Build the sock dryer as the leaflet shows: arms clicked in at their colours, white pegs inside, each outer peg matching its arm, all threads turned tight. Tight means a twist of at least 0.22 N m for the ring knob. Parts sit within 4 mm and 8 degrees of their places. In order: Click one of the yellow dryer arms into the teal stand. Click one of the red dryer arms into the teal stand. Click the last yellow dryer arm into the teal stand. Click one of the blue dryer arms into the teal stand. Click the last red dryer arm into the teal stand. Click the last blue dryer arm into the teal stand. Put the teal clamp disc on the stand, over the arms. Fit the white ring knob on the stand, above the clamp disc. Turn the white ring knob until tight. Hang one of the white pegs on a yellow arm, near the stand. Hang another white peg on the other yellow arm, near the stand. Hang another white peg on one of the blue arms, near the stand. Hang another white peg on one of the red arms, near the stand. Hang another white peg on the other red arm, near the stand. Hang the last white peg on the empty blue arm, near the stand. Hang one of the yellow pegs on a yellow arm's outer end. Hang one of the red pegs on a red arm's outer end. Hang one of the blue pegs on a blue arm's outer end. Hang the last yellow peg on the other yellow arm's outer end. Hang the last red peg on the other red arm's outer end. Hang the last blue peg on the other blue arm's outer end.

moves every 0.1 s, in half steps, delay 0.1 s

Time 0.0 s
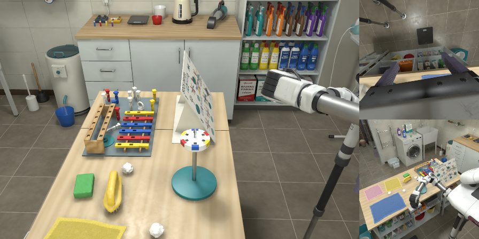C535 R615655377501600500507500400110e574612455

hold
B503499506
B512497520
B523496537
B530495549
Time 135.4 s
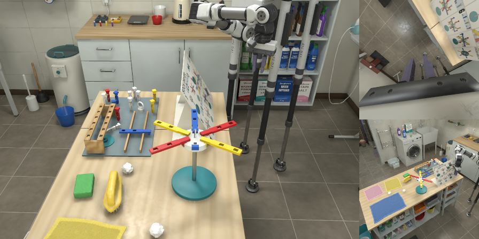C535 R582646550500600500411500545023e525605617

B511457525
B510457525
B510458525
B510460523
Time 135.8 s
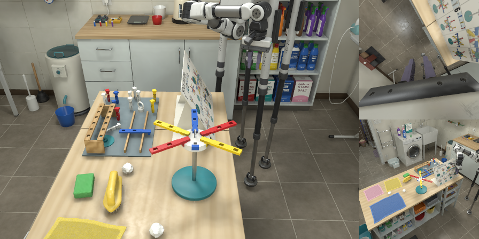C535 R579646558500600500408500538023e517605621

B510462522
B509464521
B508467519
B507471517
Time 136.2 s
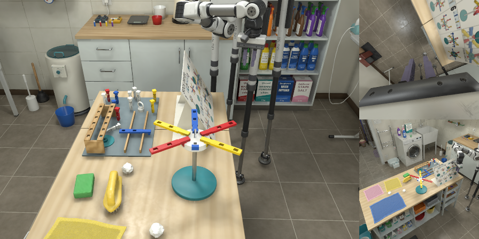C535 R575646565500600500405500532023e509605623

B507474515
B506478513
B504482511
B503487508
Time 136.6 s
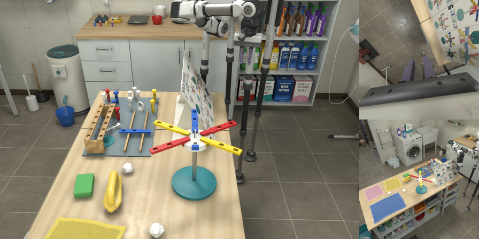C535 R572646569500600500404500528023e503605624

B502491505
hold
B503495503
B509488509
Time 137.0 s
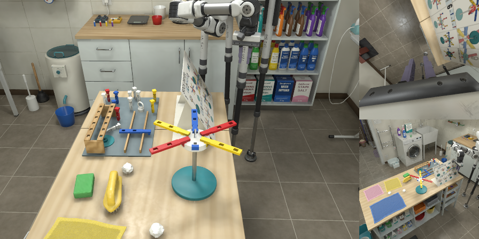C535 R572646570500600500404500526023e501605625

B515480514
B516478514
B511484510
hold
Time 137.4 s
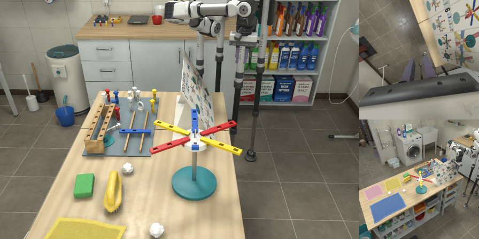C535 R567646570501600500403501523023e497605623

hold
hold
hold
hold
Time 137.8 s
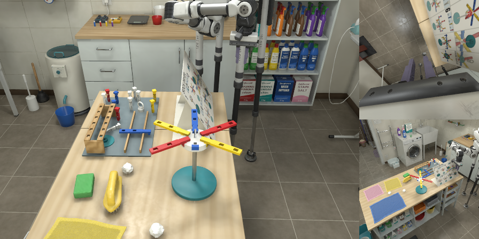C535 R569646570500600500403500522023e496605622

hold
hold
R487500495500504500509
R471498491500510500500
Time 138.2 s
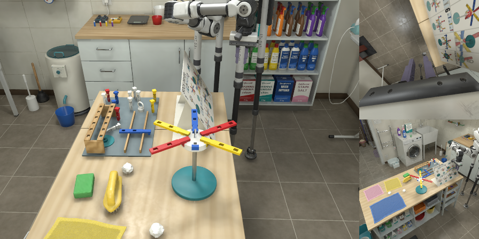C535 R568646570500600500403500523023e496605622

R444498482500520500500
R419500475500530500500
R402500470500536500500
R394500467500540500500
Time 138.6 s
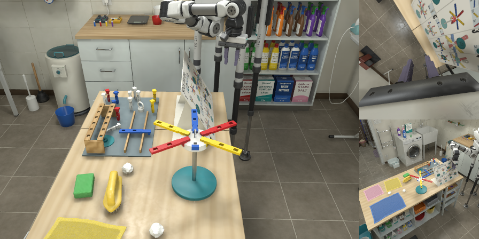C535 R554645566500600500408500539032e490605626

R390500466500540500500
R390500466500540500500
R390502466500540500500
R390504466500542502500
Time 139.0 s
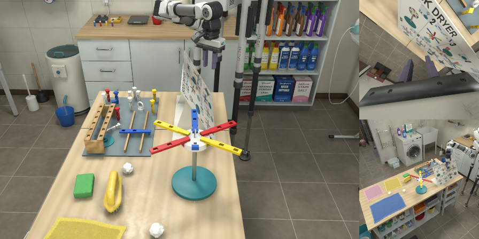C535 R530645558501600500424501565032e483605633

R392506465500544502500
R392508465500546500500
R392512465500546500500
R392518465498542502500
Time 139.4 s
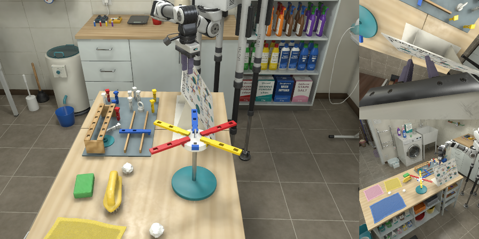C535 R506647551501600500450500587032e480606635

R396526467498536502500
R398534467500534500500
R402546468500536500500
R408560470500538502500
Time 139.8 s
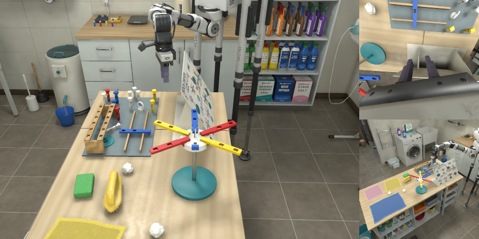C535 R484653543501600500477500597032e480611633

R425574474498536502500
R439586478498530502500
R458594484500518500500
R475598489
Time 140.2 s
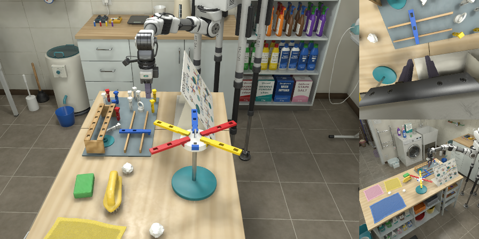C535 R468670538500600500501500600032e480620628

R487600495
R494600499
R498596498
R500588498
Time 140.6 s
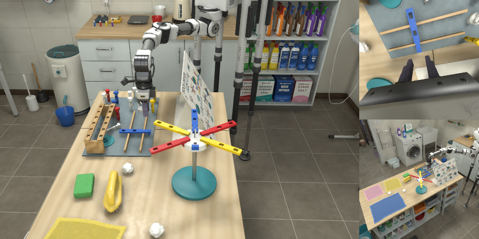C535 R465691537500600501502499600032e478630627

R500566500
R500542500
R502518500
hold
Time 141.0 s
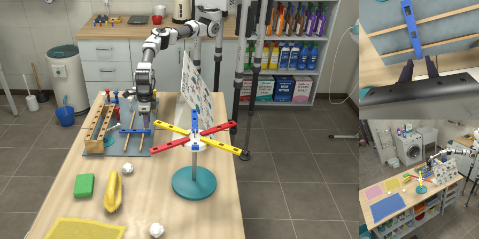C535 R465704537501600500502500600032e478638627

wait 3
R500500500
R500506500
R498516500
R498526500
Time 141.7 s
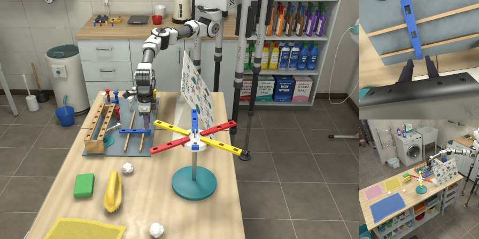C535 R465705537500600500502500600032e478638627

R498534500
R498534500
R498528500
R500518500498500500468
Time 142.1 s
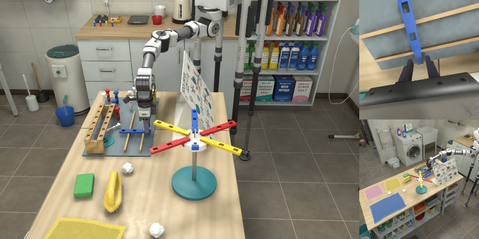C535 R465711537500600500502500600032e478642626

hold
hold
hold
hold
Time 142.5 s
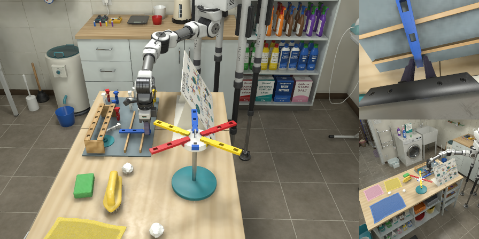C535 R465713537500600500502500600023e477643627

hold
R500492500
R500482500
R500460500
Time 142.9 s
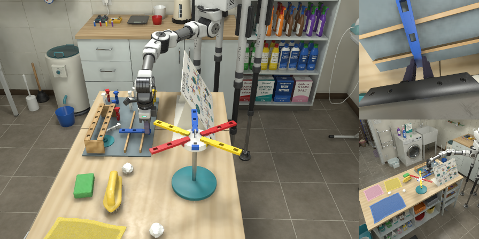C535 R465712537500600499502501600017e477642627

R500432500
R502408502
R508396503
R518394502502492500500
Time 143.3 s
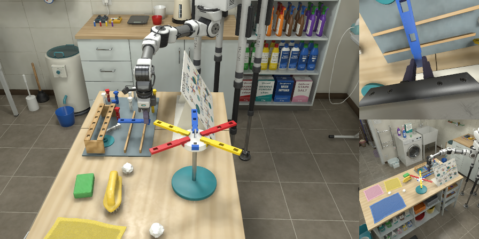C535 R465696537500600499502501600017e477635627

R526396503502476500500
R541398504500460500500
R551402507500448500500
R559406508500444500500
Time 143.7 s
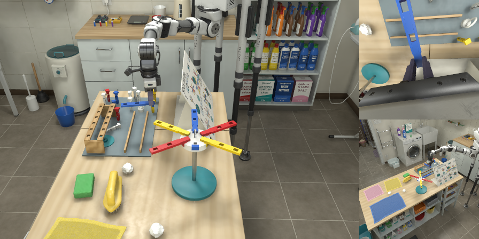C535 R472674538500600499480501598017e479624628

R563410507502444500500
R565414509502442500500
R574418510500442500500
R580426512500444500500
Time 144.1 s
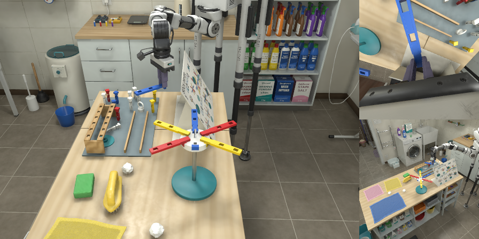C535 R484657540500600500445500584017e482614629

R588436511502444500500
R596448512502440500500
R600458511500436500500
R602468513500434500500
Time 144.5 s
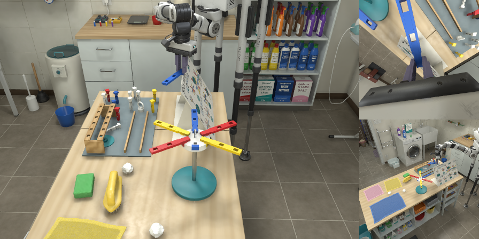C535 R506641543499600500412500547017e486607628

R606476515500434498500
R608484515500436498500e524502477
R610490512502440500500
R610496512502442500500
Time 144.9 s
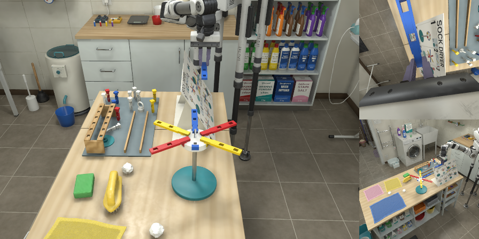C535 R529636546500600500400500499017e491605625

R610498514500444500500
R608500515500444500500
R608500515500444498500
R606502513500446498500
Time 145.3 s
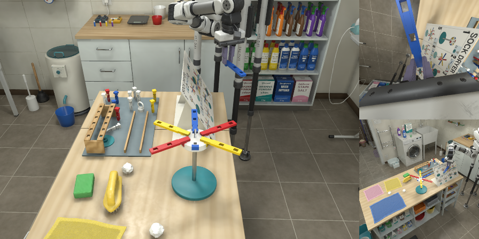C535 R553636549499600500410500457017e500605619

R598500512500450500500
R576500510500462500500
R549502507500476500500
R525502503500486498500
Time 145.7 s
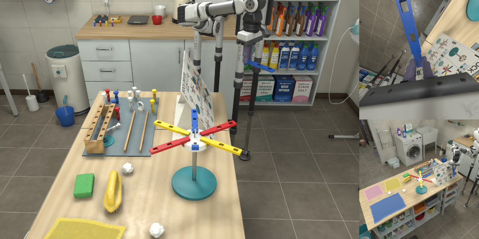C535 R572636552500600500428500430017e511606613

hold
R502500500
hold
hold
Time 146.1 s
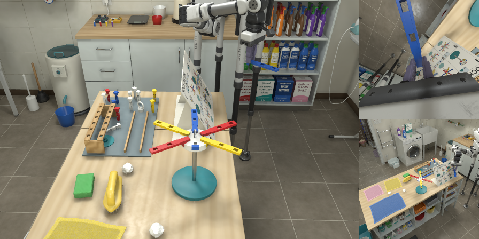C535 R574636552500600500431500427017e512606612

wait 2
B498503498
B496509494
B493516490
B490522487
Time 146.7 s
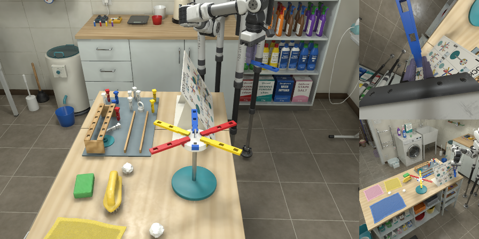C535 R574636552501600500431500428017e513606612

B487527483
B485531480
B484535478
B483538476
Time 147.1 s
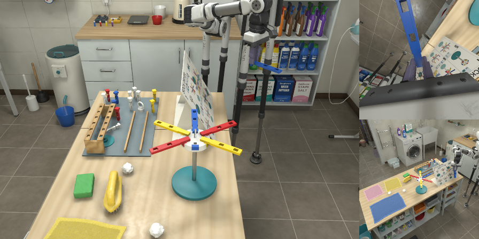C535 R577636549500600500427500431017e519606613

B482541474
B481542474
B481541474
B482540475
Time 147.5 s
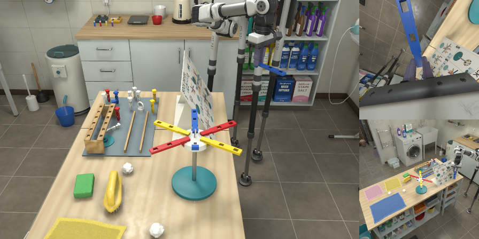C535 R581636545500600500422500437017e528606613

R498500500 B483538476
B484535478
B486531480
B488526483
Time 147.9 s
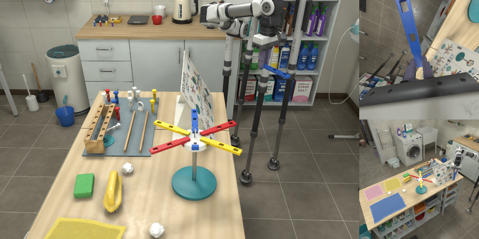C535 R585636541500600500418500443017e537606613

B490521486
B492515490
B496509494
hold
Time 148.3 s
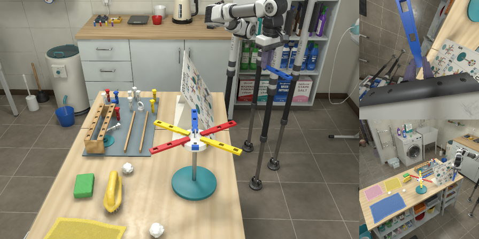C535 R587636539500600500415500447017e542606613

B501503499
B501507496
B502513493
B503517490
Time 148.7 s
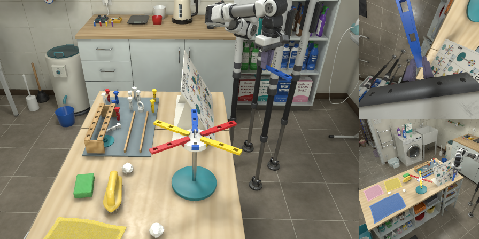C535 R587636538500600500415500447017e543606612

B504522488
B505526485
B506529483
B507532481
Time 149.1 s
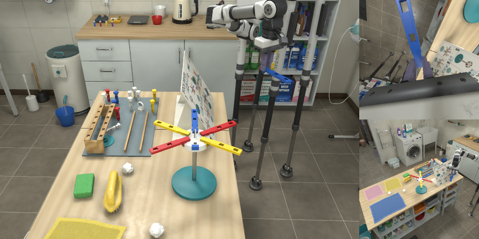C535 R585636532500600500413500450017e543606607

B507535479
B508538478
B508540477
B509541476
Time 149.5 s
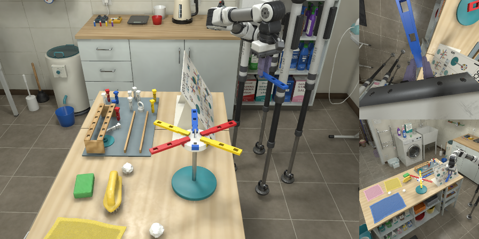C535 R580636522500600500410500456017e543606599

B509542475
B509543474
B509543474
B509543475
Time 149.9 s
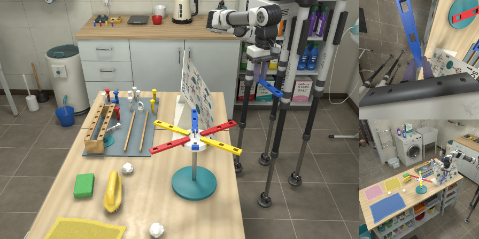C535 R573636510500600500407500463017e543606590

B509542476
B508540476
B508538477
B508536478
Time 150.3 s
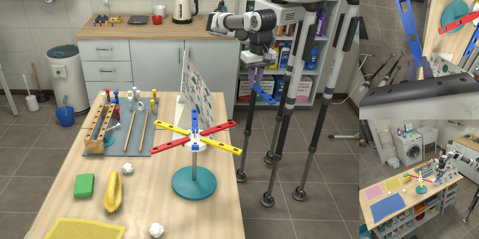C535 R567636499500600500405500469017e542606581

B507534480
B506530482
B505526485
B504522487
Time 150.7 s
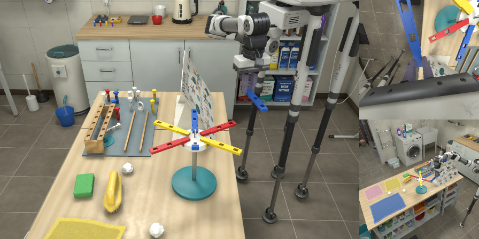C535 R559636489500600500403500476017e540606573

B504519489
B503514492
B502510495
B501505497
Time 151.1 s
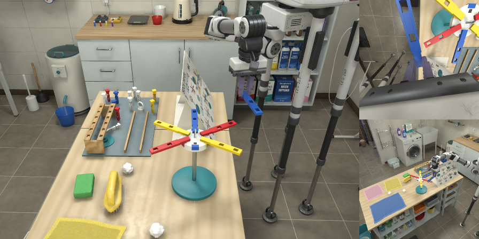C535 R556636484500600500402500479017e539606569

B501503498
B502507495
B505516491
B508524486
